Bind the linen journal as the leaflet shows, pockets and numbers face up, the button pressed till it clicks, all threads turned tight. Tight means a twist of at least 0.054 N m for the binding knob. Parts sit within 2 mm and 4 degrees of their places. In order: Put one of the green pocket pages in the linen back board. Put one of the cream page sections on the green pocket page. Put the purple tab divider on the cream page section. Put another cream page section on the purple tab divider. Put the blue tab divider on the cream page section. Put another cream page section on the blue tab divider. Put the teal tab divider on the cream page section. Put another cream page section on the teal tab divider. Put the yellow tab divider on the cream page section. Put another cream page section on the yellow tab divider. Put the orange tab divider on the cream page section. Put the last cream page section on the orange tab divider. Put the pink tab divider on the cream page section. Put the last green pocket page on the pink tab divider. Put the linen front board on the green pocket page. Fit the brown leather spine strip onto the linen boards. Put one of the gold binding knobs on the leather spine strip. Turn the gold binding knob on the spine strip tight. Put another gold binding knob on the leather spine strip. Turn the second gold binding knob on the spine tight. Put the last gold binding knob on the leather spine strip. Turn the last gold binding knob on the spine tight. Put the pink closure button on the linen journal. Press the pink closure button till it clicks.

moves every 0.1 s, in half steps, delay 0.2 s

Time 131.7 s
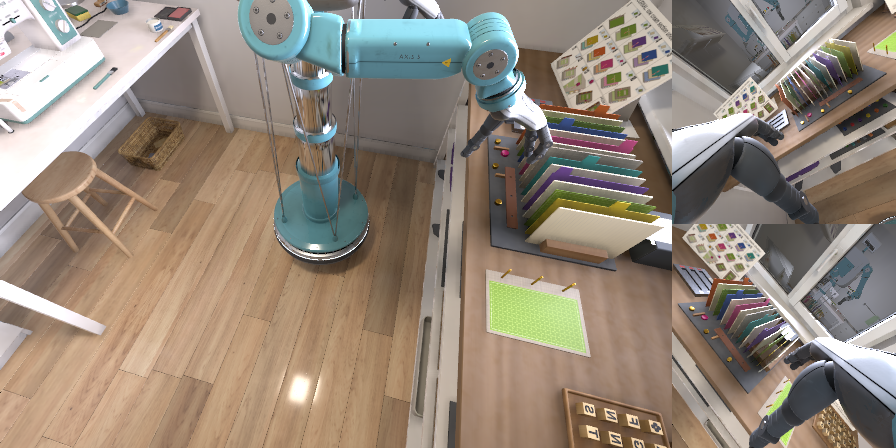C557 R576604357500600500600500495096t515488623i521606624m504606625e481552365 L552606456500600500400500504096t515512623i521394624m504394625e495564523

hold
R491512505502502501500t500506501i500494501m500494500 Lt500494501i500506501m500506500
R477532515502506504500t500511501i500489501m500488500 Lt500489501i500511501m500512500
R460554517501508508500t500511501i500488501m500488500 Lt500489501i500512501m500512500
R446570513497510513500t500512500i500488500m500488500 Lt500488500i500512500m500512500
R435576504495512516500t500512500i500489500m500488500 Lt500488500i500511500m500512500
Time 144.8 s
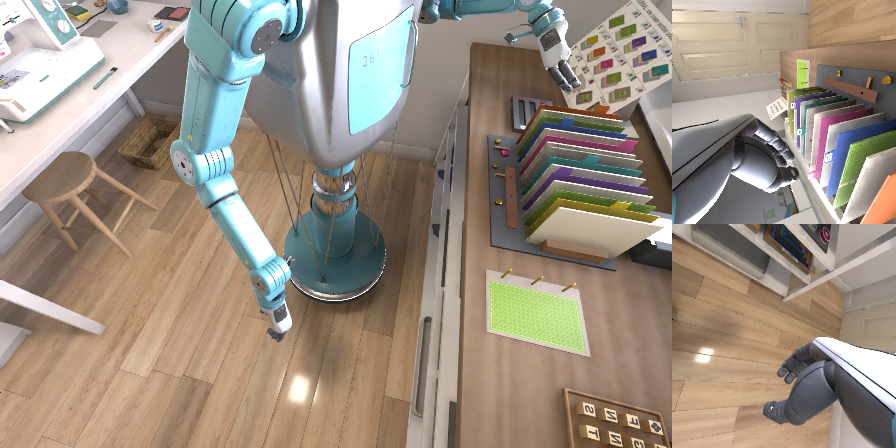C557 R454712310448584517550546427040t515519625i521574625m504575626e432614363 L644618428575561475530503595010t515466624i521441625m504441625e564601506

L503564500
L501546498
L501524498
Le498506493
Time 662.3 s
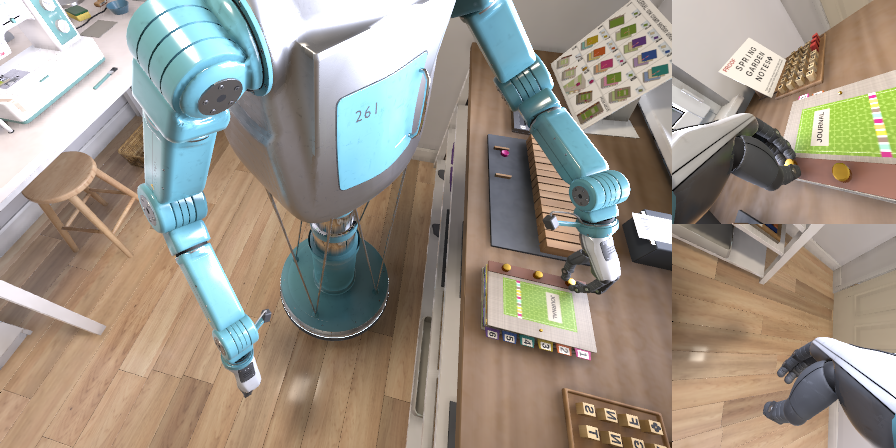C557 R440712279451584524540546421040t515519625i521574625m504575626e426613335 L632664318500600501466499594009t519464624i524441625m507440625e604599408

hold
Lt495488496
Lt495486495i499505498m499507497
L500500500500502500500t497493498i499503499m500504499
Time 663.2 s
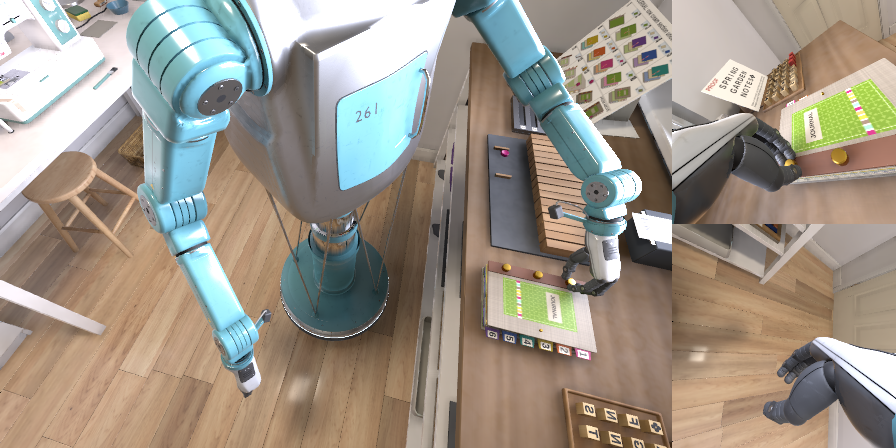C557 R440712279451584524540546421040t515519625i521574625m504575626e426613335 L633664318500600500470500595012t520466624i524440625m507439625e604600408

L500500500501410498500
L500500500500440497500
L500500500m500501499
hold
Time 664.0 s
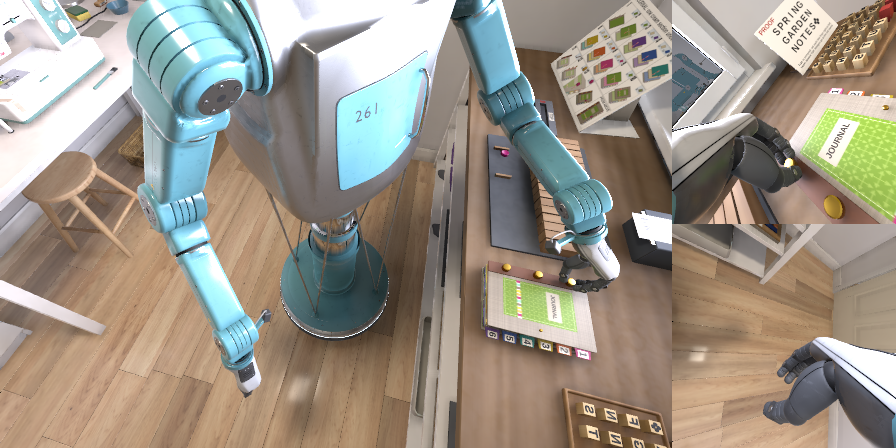C557 R440712279451584524540546421040t515519625i521574625m504575626e426613335 L632664318500600500418500558014t519467624i524438625m507437625e594608403

L500500500500500500500t499499500i500501500m500501500
Lt500493498i499504499m499503498
Lt501487495i499507498m499506497
Lt501485495i498508498m500507497
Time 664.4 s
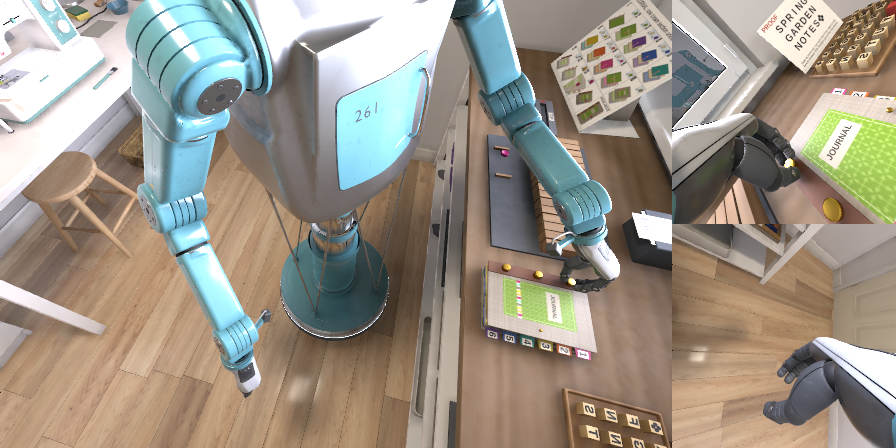C557 R440712279451584524540546421040t515519625i521574625m504575626e426613334 L632664318500600500417500555013t516466624i524438625m507439625e594607403

Lt500490497i499505498m500505498
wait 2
L500500500500528500500i499505499
L500500500500556500500
L502500501500566500500t500490497
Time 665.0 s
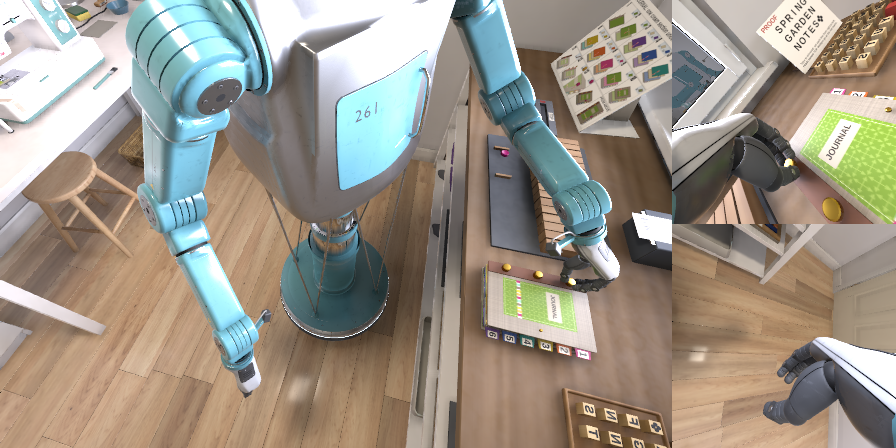C557 R440712279451584524540546421040t515519625i521574625m504575626e426613334 L632664318500600500418500558010t517465624i524440625m506439625e594607403

L500500500502568501500
L500500500502568501500i499506498
L500500500499562502500t497491497
L500498500499538502500
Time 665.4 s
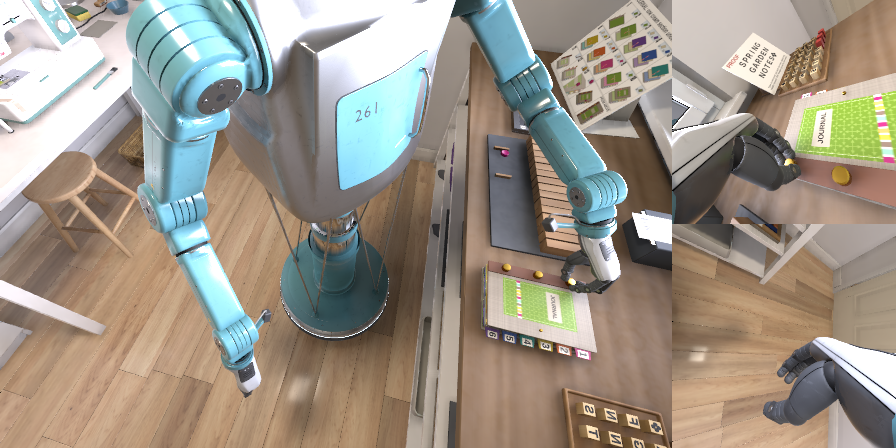C557 R440712279451584524540546421040t515519625i521574625m504575626e426613334 L633664318500600501461499592009t520464624i524440625m506440624e604599408

Lt495489496m500506498
L502500501500502500500t495488495i499506498
Lt495487495m500507497
Lt496490497i499504499m500505498
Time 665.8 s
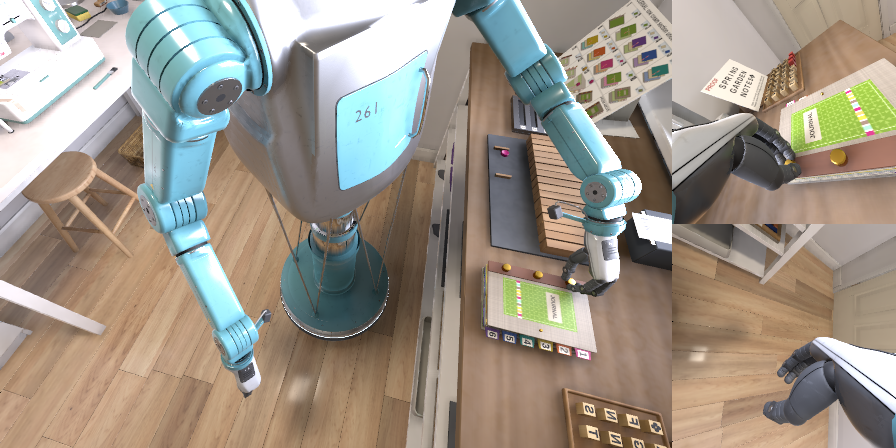C557 R440712279451584524540546421040t515519625i521574625m504575626e426613334 L632664318500600500477500597008t520463623i523441625m506440625e606597407

Lt498497499i500501499m500502499
Lt500501500i500499500m500499500
Lt500502500i500499500
Lt499502500i500498500m500498500
L500500500t499502500i500498500m500497500
Lt498507500i500494500m500494500
Lt496508500i500493500m500494500
Li500495500m500497500
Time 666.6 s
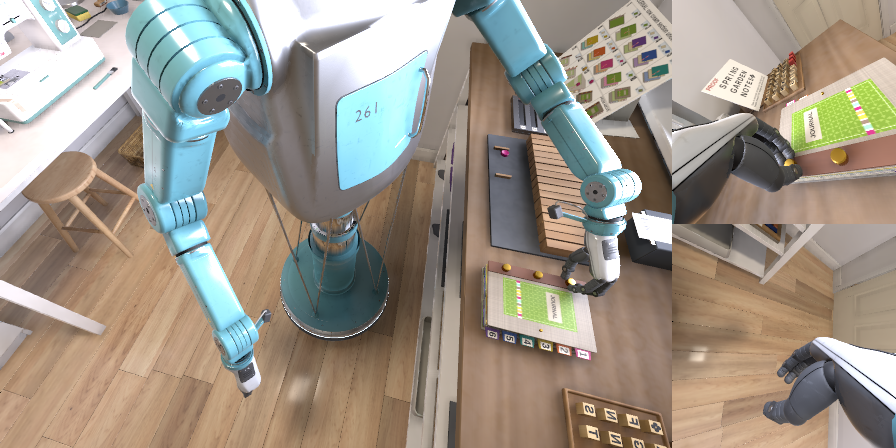C557 R440712279451584524540546421040t515519625i521574625m504575626e426613334 L633664318500600500477500597013t521466624i524438625m506437625e606597407

Lt496504500
L498498499
L500488500t498501501m501500501
L500478500
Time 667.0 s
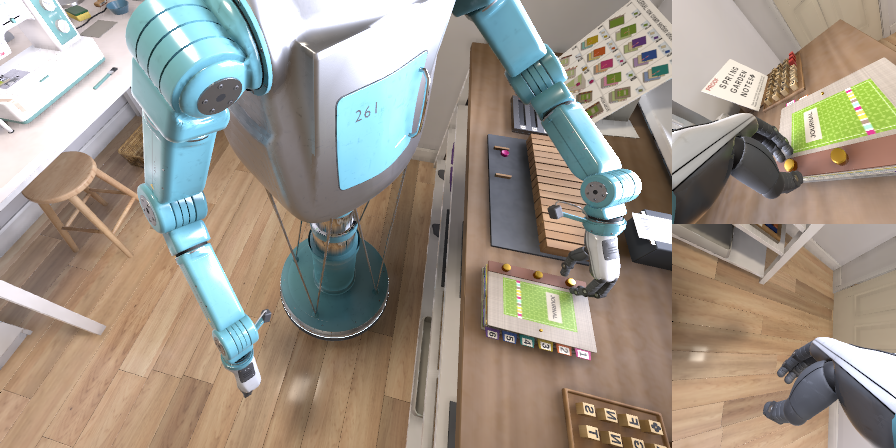C557 R440712279451584524540546421040t515519625i521574625m504575626e426613334 L633664318500600500477500597027t516474624i524432625m506432625e606597407

L500474500
L500478500500494500500
L500488500500466500500
L499498502500434500500
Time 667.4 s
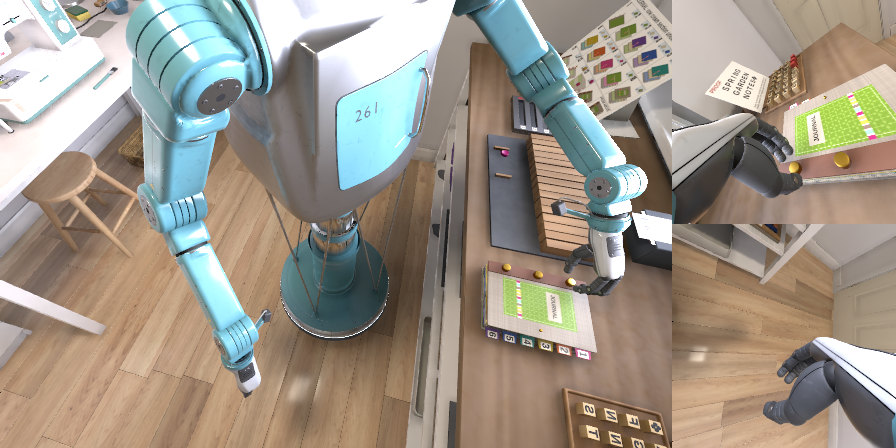C557 R440712279451584524540546421040t515519625i521574625m504575626e426613334 L633660318500600500477500597028t515475625i524432625m507432626e607596409

L498498499500418500500
L501498498500414500500
L501500498500414500500
L500500500500420497500
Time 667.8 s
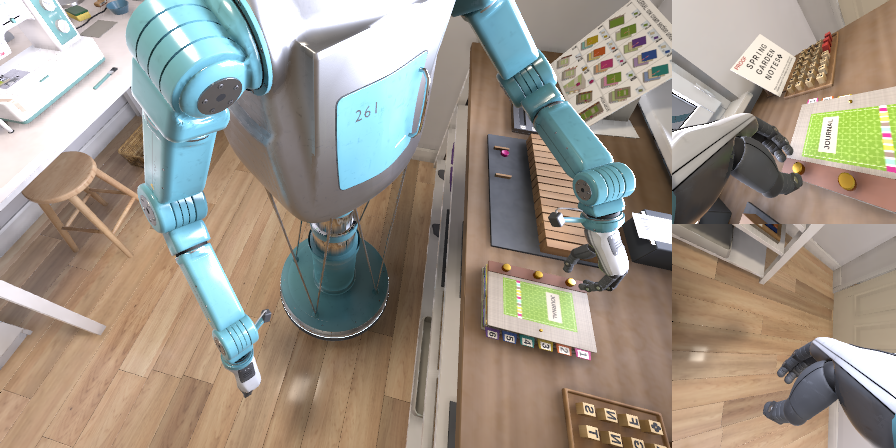C557 R440712279451584524540546421040t515519625i521574625m504575626e426613334 L633659318499600500434499575028t515475625i524432625m507432626e600603407

L497500500500448497500
hold
L500502500
hold
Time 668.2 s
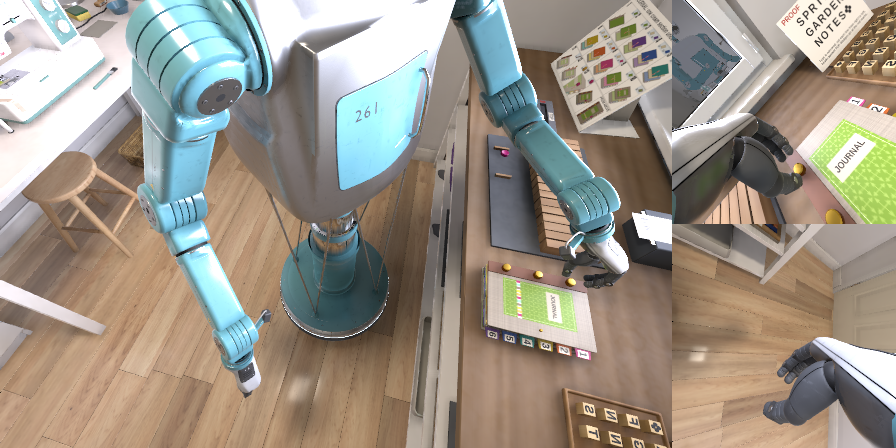C557 R440712279451584524540546421040t515519625i521574625m504575626e426613334 L632659318500600499408500539028t515475625i524432625m507432626e594607400

hold
L500500500t500504501i500494502m499503497
Lt500515502i498482503m498516486
Lt500528501i497470501m499522469
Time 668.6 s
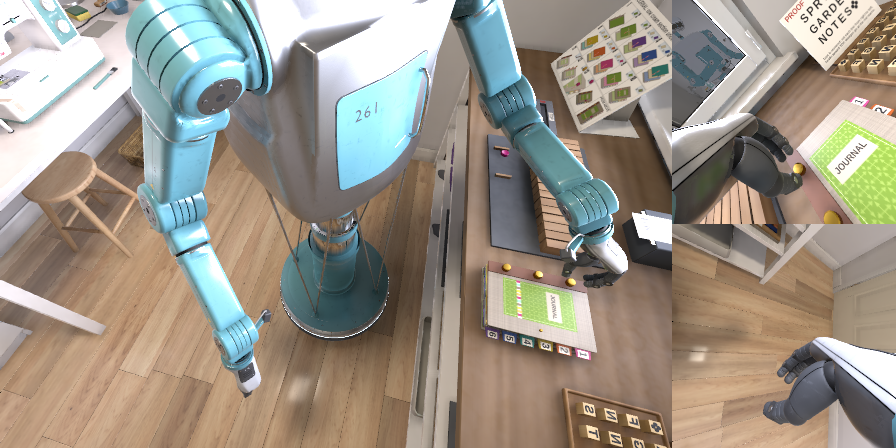C557 R440712279451584524540546421040t515519625i521574625m504575626e426613334 L632659318500600500407500537028t515475625i524432625m507432626e593607400

Lt500532498i493471497m500519459
Lt500523496i494481496m501508466
Li495492497m501503484
Lm501501494
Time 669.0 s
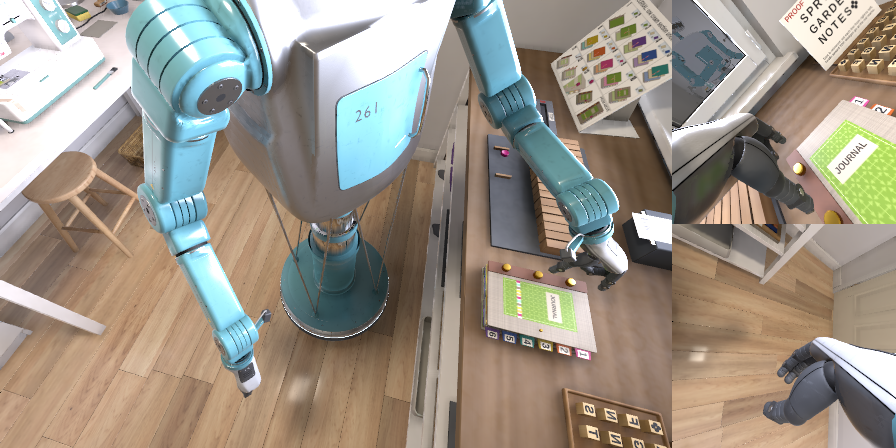C557 R440712279451584524540546421040t515519625i521574625m504575626e426613334 L633659318500600500407500538062t515505625i519400626m506456587e593607400

Lm500500496
hold
hold
L500494526502496501500t500496501i499505501e509498523
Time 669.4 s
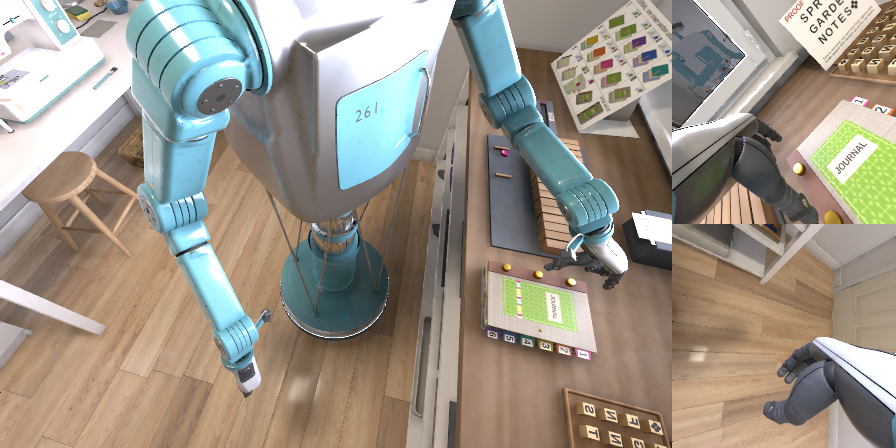C557 R440712279451584524540546421040t515519625i521574625m504575626e426613334 L633659318500600500407500538071t515512623i516395624m506457575e593607400

L500490554502494501500t500489501i499512501
L500492580500492500500t501485501i500516498
L498498597500488500500t500487497i500513494
L499502605500488500500t500489491i500512486
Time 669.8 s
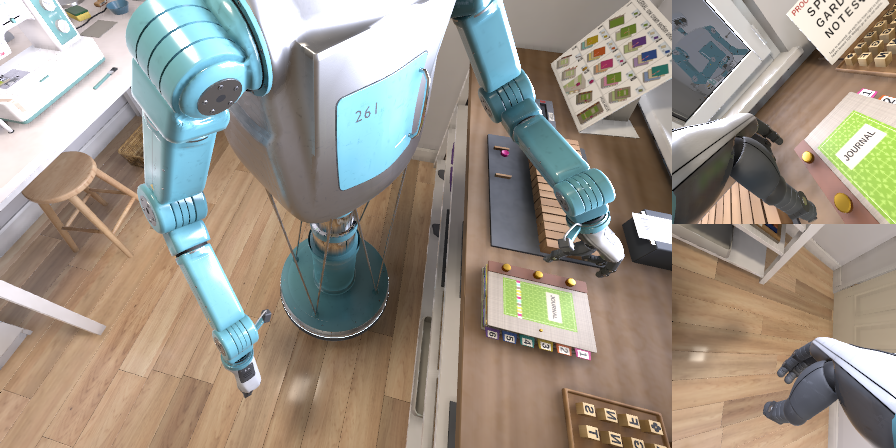C557 R440712279451584524540546421040t515519625i521574625m504575626e426613334 L633657329500600500406500534055t515502624i515407625m506457574e595607409

L502504605500488500500t500487483i501511485
L502504605500488500500i502510490
L499506605502488501500t501490491i501503496e498472591
L499508605502488501500t500496497i500503499e499464590
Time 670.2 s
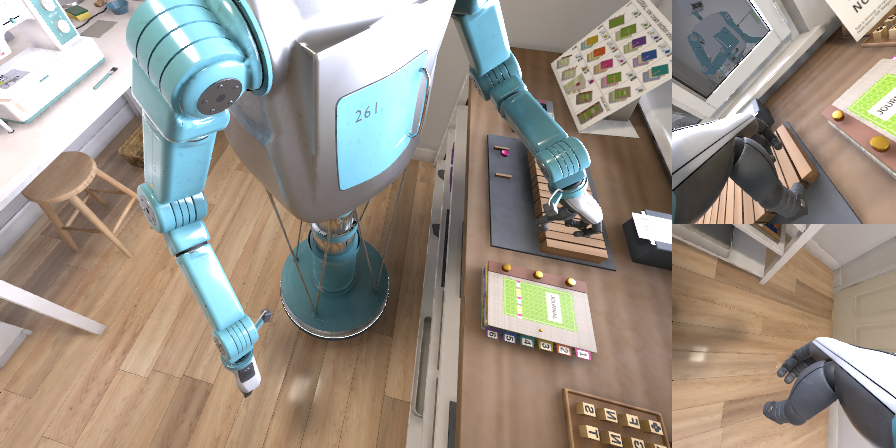C557 R440712279451584524540546421040t515519625i521574625m504575626e426613334 L633658352500600499403500525031t516485610i516423609m506457574e593606430

L501510604500488500500t500497499i500503500
L501510604500488500500t500500499i500502499
L501510604502488501500t500497499i500503499m500500498
L501512604502488501500t500499500i500501500m501500500
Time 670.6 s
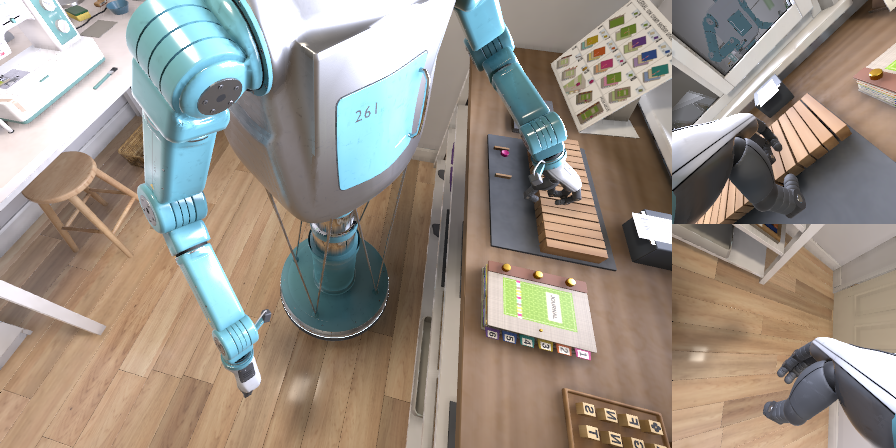C557 R440712279451584524540546421040t515519625i521574625m504575626e426613334 L632659371500600499402500517025t516481607i516427608m506457574e593600445

L501512604500488500500t500499500i500502500m500500499
L499512605501488498500i500500501m500500501e496432559
L499514605503488500500i500501500
L501516604502488501500t501499500i500499500
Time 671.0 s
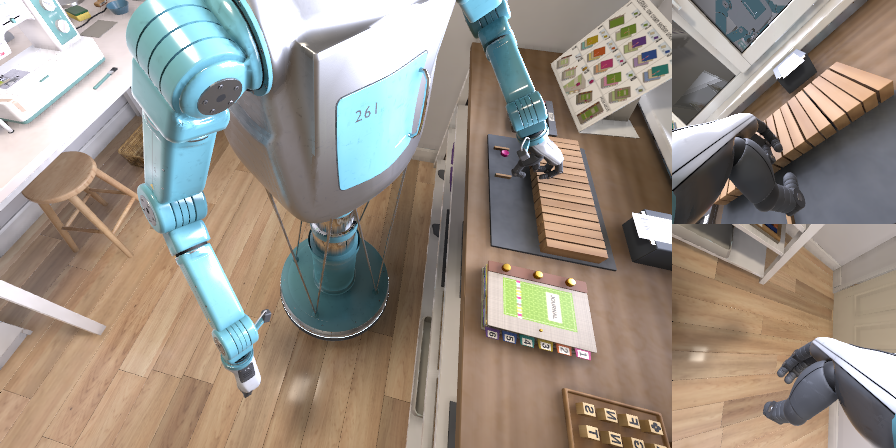C557 R440712279451584524540546421040t515519625i521574625m504575626e426613334 L632662394500600499400500508022t516479606i517428607m506457573e591588461

L501518604500488500500
L499520602500488500500
L499522600500490500500
L498522581503490500500
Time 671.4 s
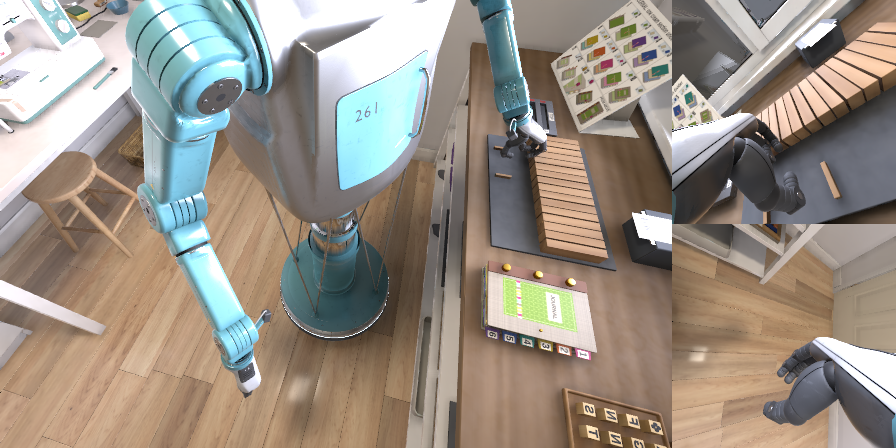C557 R440712279451584524540546421040t515519625i521574625m504575626e426613334 L632666420500600499400500499022t517478606i517428608m506457574e587572473

L500520557503492500500e483496512
L500514528
hold
hold
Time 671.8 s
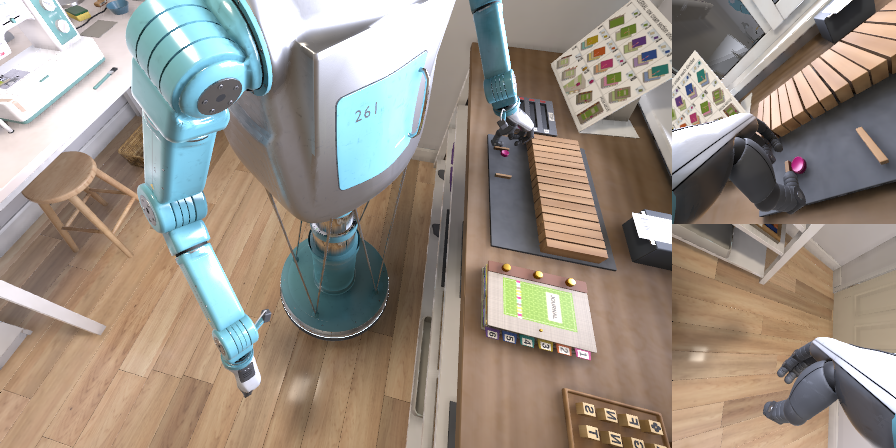C557 R440712280451584524540546421040t515519625i521574625m504575626e426613335 L632670432500600500400500494022t517478606i517428608m506457574e583570476

hold
L504516495
L506532489
L505532491
L504524495
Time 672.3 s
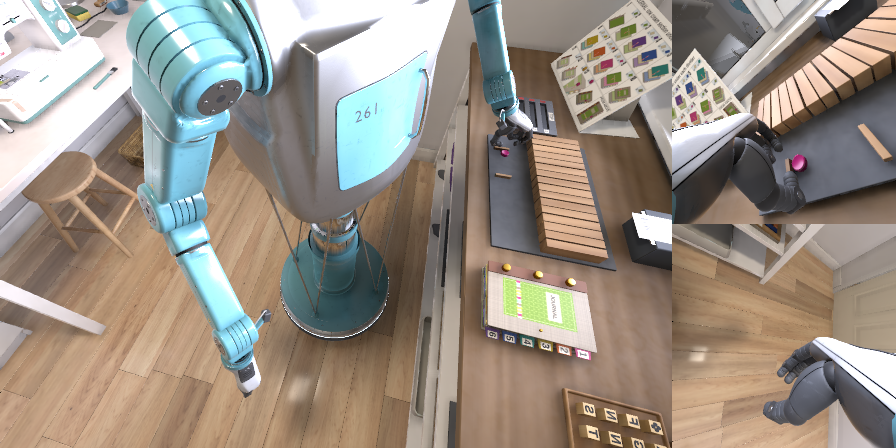C557 R440712279451584524540546421040t515519625i521574625m504575626e426613335 L632671432500600500400500493022t517478606i517428608m506457574e583571476

L501520498
L498516499
L498510499
hold
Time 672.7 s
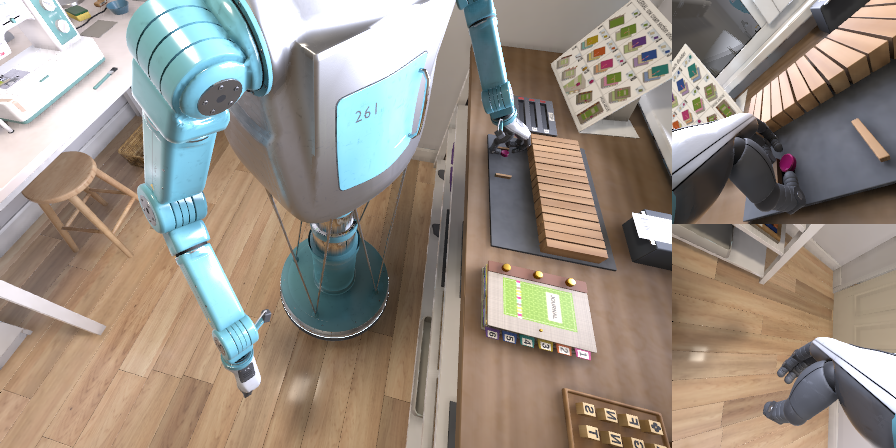C557 R440712279451584524540546421040t515519625i521574625m504575626e426613335 L633678431500600500400500493022t517478606i517428608m506457574e581578473

hold
Lt500497500i500502501
Lt500495500i500504501
hold
Li500505500
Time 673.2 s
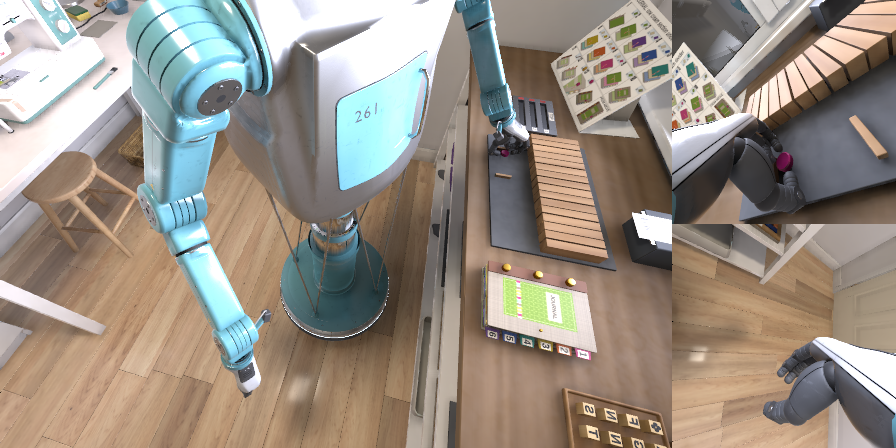C557 R440712279451584524540546421040t515519625i521574625m504575626e426613335 L633678431500600500400500493021t517478606i517428607m506457574e581579473

Lt500498500i500505500
hold
Lt500498500i500504501
Lt500497500i500504501
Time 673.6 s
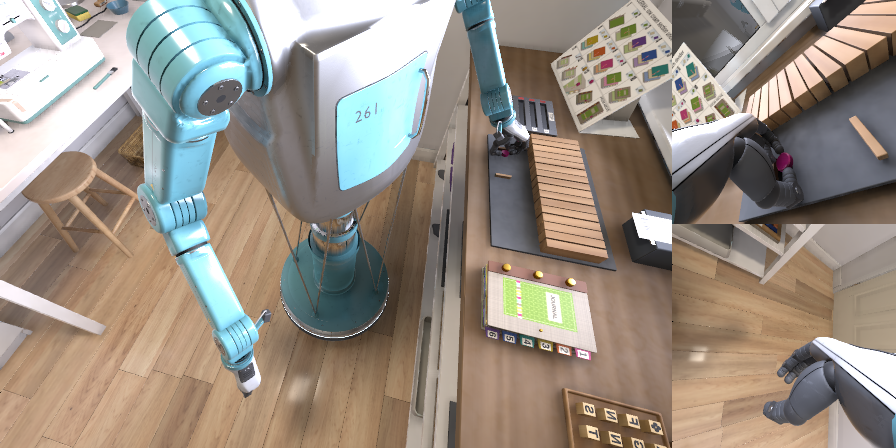C557 R440712279451584524540546421040t515519625i521574625m504575626e426613335 L633678431500600500400500493013t517473606i517434607m506457574e581579473

Lt500501500i500500501
Lt500500499i500501499m500500499
Lt501498498i501502498m500500497
hold
